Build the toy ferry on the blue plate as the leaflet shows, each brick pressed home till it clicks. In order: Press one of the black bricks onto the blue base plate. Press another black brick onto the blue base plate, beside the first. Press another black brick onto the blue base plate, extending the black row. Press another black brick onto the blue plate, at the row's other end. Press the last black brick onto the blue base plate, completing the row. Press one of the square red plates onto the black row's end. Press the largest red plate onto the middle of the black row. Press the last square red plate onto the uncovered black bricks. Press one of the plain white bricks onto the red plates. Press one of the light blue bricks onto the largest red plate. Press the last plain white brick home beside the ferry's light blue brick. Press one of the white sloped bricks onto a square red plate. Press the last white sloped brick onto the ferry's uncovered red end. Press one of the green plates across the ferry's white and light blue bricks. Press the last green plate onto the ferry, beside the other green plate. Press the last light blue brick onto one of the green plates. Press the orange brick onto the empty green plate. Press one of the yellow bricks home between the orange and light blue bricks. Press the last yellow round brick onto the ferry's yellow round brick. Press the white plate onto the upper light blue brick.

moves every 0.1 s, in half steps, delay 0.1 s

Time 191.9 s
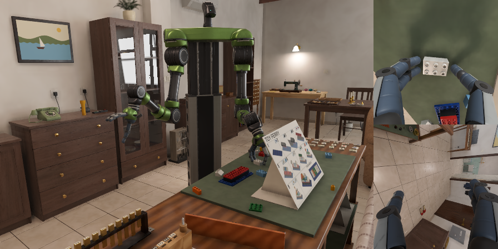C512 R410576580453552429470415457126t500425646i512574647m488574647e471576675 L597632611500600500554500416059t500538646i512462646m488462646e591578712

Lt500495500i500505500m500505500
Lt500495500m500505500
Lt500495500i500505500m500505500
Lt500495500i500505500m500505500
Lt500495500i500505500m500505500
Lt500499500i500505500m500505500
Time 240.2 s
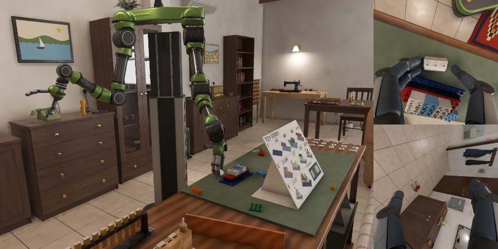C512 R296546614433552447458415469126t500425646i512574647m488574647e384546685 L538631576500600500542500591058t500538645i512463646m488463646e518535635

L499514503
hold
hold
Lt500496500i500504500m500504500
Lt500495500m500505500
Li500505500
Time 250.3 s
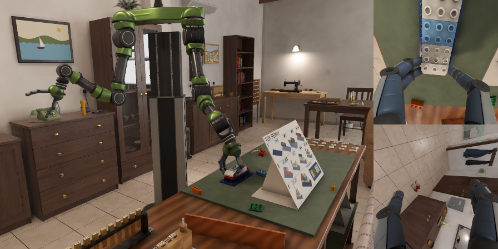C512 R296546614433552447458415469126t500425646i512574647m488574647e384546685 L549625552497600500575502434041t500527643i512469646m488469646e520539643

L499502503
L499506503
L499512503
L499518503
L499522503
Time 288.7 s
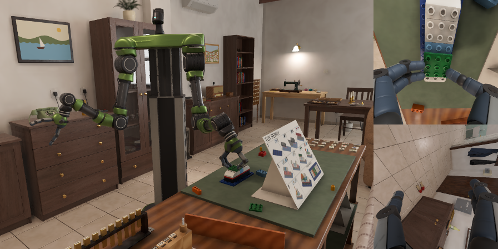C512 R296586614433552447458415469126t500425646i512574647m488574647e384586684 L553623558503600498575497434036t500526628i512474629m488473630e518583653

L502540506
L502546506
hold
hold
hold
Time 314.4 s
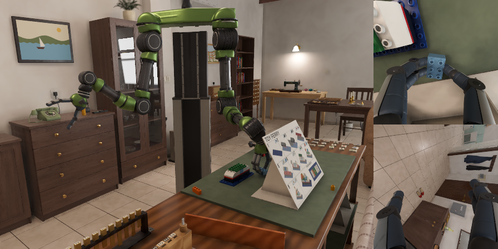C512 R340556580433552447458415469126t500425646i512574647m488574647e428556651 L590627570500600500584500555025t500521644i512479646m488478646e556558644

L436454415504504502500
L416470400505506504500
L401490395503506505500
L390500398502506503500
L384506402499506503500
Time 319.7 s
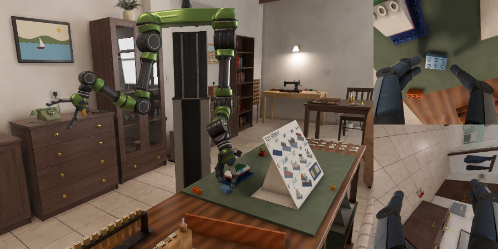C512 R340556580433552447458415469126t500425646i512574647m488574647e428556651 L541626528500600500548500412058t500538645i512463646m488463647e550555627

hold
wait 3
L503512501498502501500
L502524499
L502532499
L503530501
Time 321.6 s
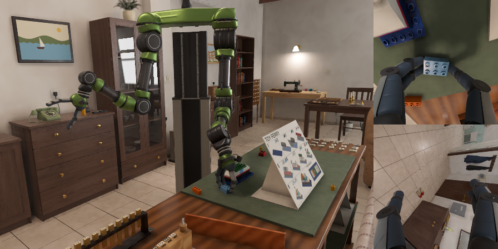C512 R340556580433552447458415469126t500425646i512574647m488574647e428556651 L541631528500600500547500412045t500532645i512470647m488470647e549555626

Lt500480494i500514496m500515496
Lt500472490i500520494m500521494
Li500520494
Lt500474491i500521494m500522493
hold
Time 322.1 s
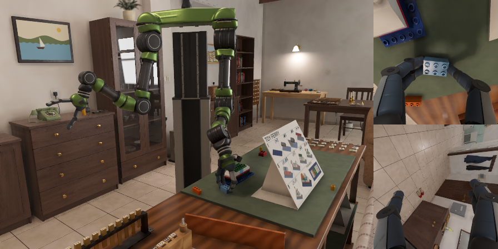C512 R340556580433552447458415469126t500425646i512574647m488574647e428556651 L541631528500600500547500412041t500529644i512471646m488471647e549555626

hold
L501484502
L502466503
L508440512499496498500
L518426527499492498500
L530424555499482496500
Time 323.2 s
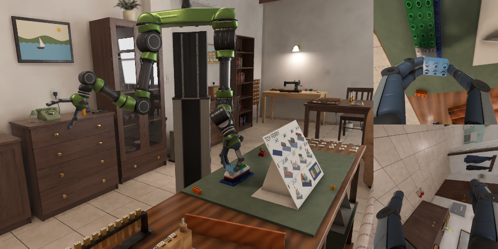C512 R340556580433552447458415469126t500425646i512574647m488574647e428556651 L551613550501600500568499426041t500529644i512471646m488471647e554558648

L525504563504476502500
L515512536502486503500
L506512516
L502506506501496502500
L501502502
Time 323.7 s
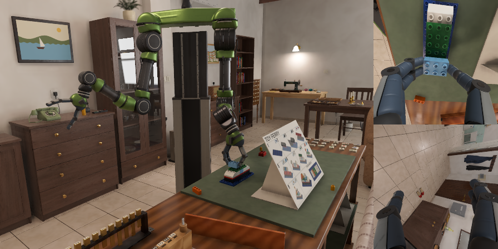C512 R340556580433552447458415469126t500425646i512574647m488574647e428556651 L554614558499600501576502435041t500529644i512471646m488471647e555558654

hold
hold
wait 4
L499498503500502500500
L501498504
L499502503
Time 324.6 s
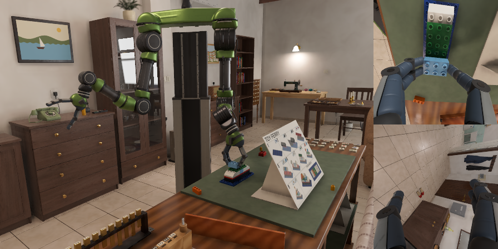C512 R340556580433552447458415469126t500425646i512574647m488574647e428556651 L554614558499600502576502435041t500529644i512471646m488471647e555558654

L501508502
L502510499
L503510498
L503506501
L501502504
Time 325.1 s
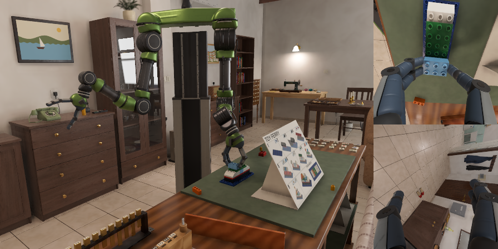C512 R340556580433552447458415469126t500425646i512574647m488574647e428556651 L554616558499600502576502434041t500529644i512471646m488471647e555558653

L499500506
L496500505
L497500499
L499502498
L503502498
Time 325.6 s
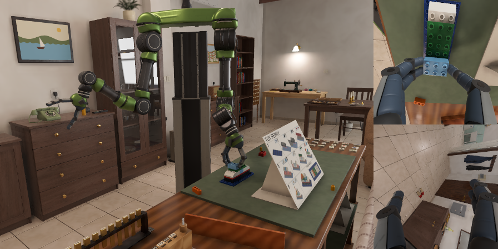C512 R340556580433552447458415469126t500425646i512574647m488574647e428556651 L553616558499600502576502434041t500529644i512471646m488471647e555558654

hold
L504508502t500475492i500522493
L502512503
L502518503
L502522503
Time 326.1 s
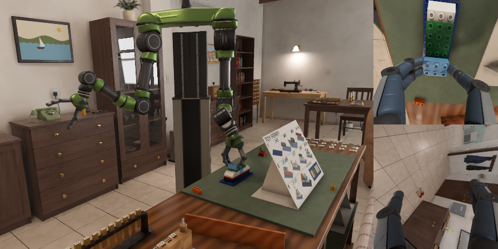C512 R340556580433552447458415469126t500425646i512574647m488574647e428556651 L554617558499600502576502434041t500529644i512471646m488471646e555558654

L502528503
L502528503
Lt500474491i500521494
L503526505
hold
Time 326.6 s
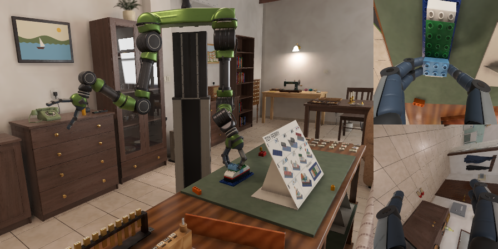C512 R340556581433552447458415469126t500425646i512574647m488574647e428556651 L554618558499600501576501434041t500529644i512471645m488470646e555558653

hold
L502510503
L502498503t500481495i500516497m500517497
L502496503t500493498i500506499m500506499
Lt500501500i500499500m500499500
Lt500502500i500498500m500498500
Lt500503500i500497500m500497500
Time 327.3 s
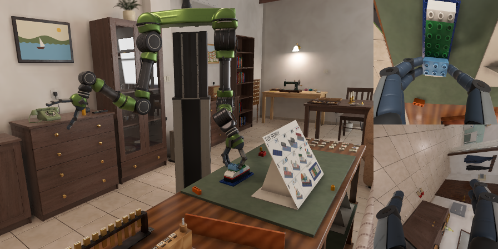C512 R340556580433552447458415469126t500425646i512574647m488574647e428556651 L554617558499600502576502434044t500530644i512469646m488468646e555558654

Lt500504500i500497500m500497500
Lt500507501i500495500m500495500
hold
hold
hold
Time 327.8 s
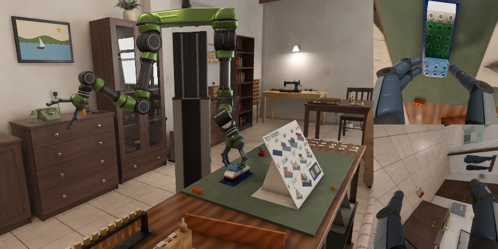C512 R340556580433552447458415469126t500425646i512574647m488574647e428556651 L554617558499600502576502434055t500537645i512464646m488464646e555558654

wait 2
L501496502
L501480502
L499464498498498501500t500496501i500504501m500504501
L488460486491484508500t500488501i500512501m500512501
L476466471483466518500m500512500
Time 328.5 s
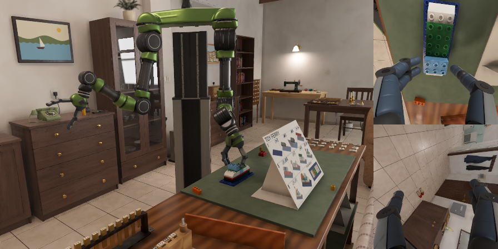C512 R340556580433552447458415469126t500425646i512574647m488574647e428556651 L554614558499600501576502435055t500537645i512464646m488464647e555558654

L465478456476446528500t500488500i500512500m500512500
L458488449473434535500t500493498i500506499m500506499
L457496447473428539500t500496500i500503500m500503500
L455500448475426541500t500493498i500505499m500505499
L458500451477426542500t500486496i500511497m500511497
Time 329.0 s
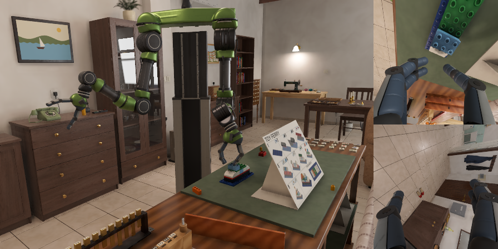C512 R340556580433552447458415469126t500425646i512574647m488574647e428556651 L545610547480596479595513470029t500523645i512477647m488477647e554558649

L458504456479426541500t500497499i500503499m500503499
L462504458482424541500t500505502i500498501m500498501
L462506461485424542500
L464506464488424544500
L466508467490424543500t500502500
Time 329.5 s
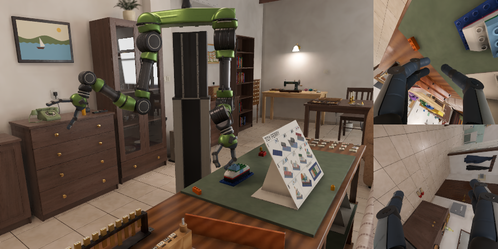C512 R340556580433552447458415469126t500425646i512574647m488574647e428556651 L537611538472585455591538515024t500521645i512480646m488480646e553558645

L468508471493424543500
L469510475496424544500
L471510478498424544500
L473512482500422543500
L474512483502422542500
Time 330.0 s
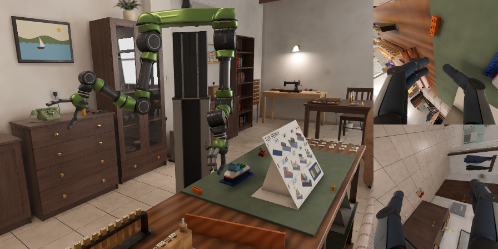C512 R340556580433552447458415469126t500425646i512574647m488574647e428556651 L529613531478574436554564555027t500523645i512479647m488479647e552558641

L474512486505422543500
L475512488506424542500
L477512491509424542500
L478512493511424541500
L478510493512422540500
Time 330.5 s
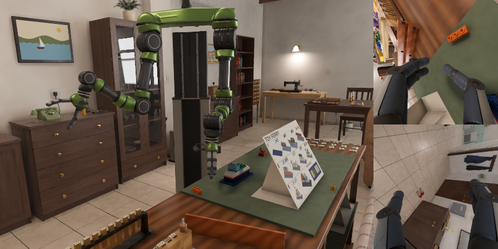C512 R340556580433552447458415469126t500425646i512574647m488574647e428556651 L523616527497572431488569572027t500523645i512479647m488479647e550557636

L478508493514422539500
L479508497517422539500
L479508497517422539500
L480508499518422538500
L480508499520424537500
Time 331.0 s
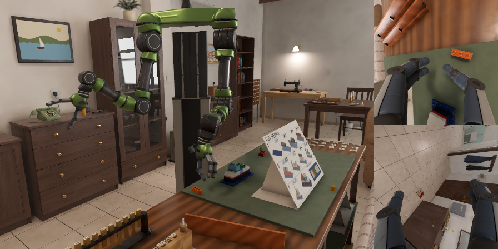C512 R340556580433552447458415469126t500425646i512574647m488574647e428556651 L519618526512580441437552558027t500523645i512479647m488479647e549556631

L479506497522424536500
L480508499522424536500
L480506499523422535500
L481508501525422534500
L480506499527422533500
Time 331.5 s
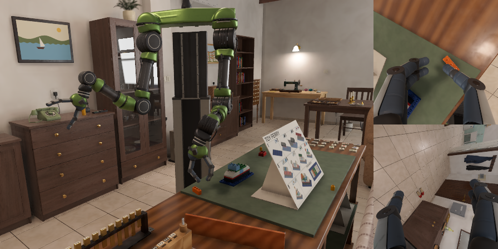C512 R340556580433552447458415469126t500425646i512574647m488574647e428556651 L514620526517593466403521511027t500523645i512479647m488479647e547555625

L480508499527424533500
L480510499528426532500
L481510501526432528500
L483510499524440525500
L488512501517458518500
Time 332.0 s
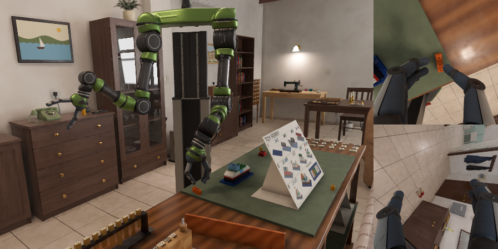C512 R340556580433552447458415469126t500425646i512574647m488574647e428556651 L509623526506600493408503460027t500523645i512479647m488479647e546553619

L493516500509474511500
L499512503505488504500
hold
L501500502
hold
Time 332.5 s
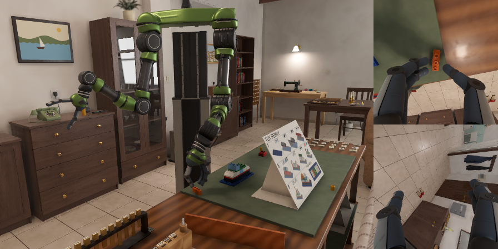C512 R340556580433552447458415469126t500425646i512574647m488574647e428556651 L508625526500600500416500446027t500523645i512479647m488479647e545552617

hold
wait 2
L503510501499498503500
L503522498
L503530498
L503528498
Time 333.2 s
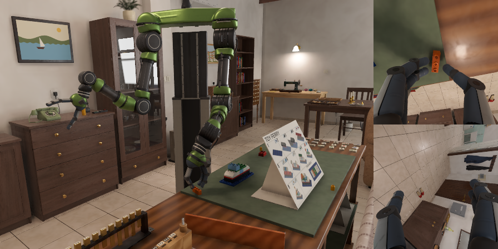C512 R340556580433552447458415469126t500425646i512574647m488574647e428556651 L508628525499600500416499445027t500523645i512479647m488479647e545552616

L503520501
hold
L502502503
Lt500496500i500505500m500505500
hold
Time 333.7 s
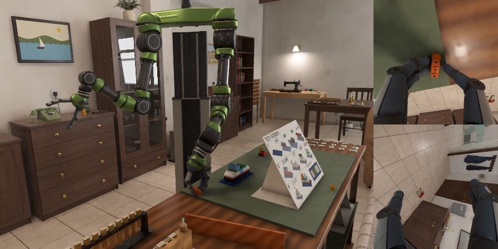C512 R340556580433552447458415469126t500425646i512574647m488574647e428556651 L508631525499600500416499445026t500522645i512479647m488479647e545551615

Lt500496500i500505500m500506500
Lt500496500i500506500m500506500
Lt500496500i500505500m500506500
Lt500496500i500506500m500506500
Lt500501500i500506499m500503499
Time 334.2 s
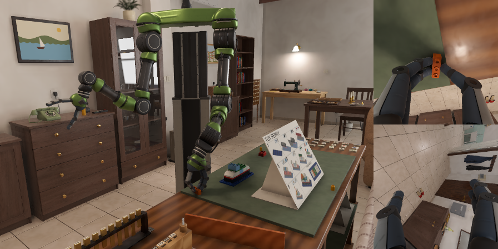C512 R340556580433552447458415469126t500425646i512574647m488574647e428556651 L508631525499600500416499445013t500517646i512486647m488487647e545551616

Lt500491497i500508497m500508497
Lt500481491i500514493m500514493
Lt500473486i500518491m500519491
Li500518491m500519491
Lt500476488i500519491m500520491
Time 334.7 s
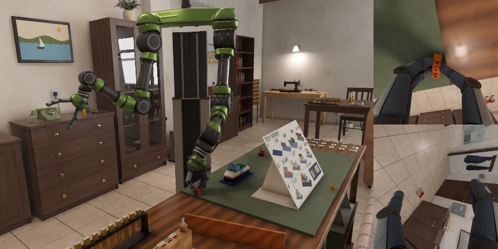C512 R340556580433552447458415469126t500425646i512574647m488574647e428556651 L508631525499600500416499445009t500514644i512488646m488488646e545551616

hold
Li500520490m500520490
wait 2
L501482502
L505464504
L524446515
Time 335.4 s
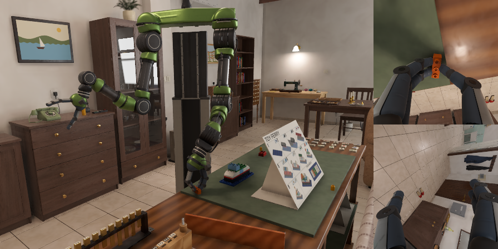C512 R340556580433552447458415469126t500425646i512574647m488574647e428556651 L508629525499600500416499445009t500514644i512488646m488488647e545552616

L552440530503498501500
L581438549504496502500
L600442563505494504500
L609446573503492505500
L613452578502490503500
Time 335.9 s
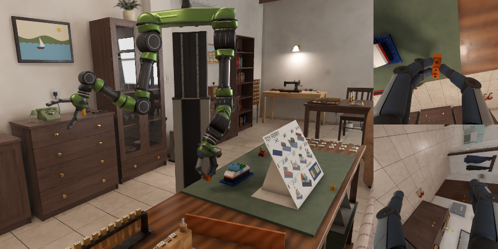C512 R340556580433552447458415469126t500425646i512574647m488574647e428556651 L521617534498600501418499443009t500514644i512488646m488488647e550555626

L612458584504488502500
L611462587503486501500
L610466592502484499500
L607472595501482497500
L605484598501480494500
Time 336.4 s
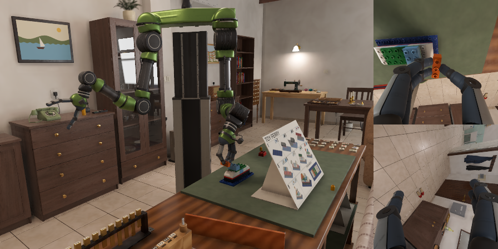C512 R340556580433552447458415469126t500425646i512574647m488574647e428556651 L547608553496600501424498434009t500514644i512488646m488488647e554558650

L599498597503480493500
L586516589504482492500
L568532572504486492500
L546540546504490492500
L527538525503494493500
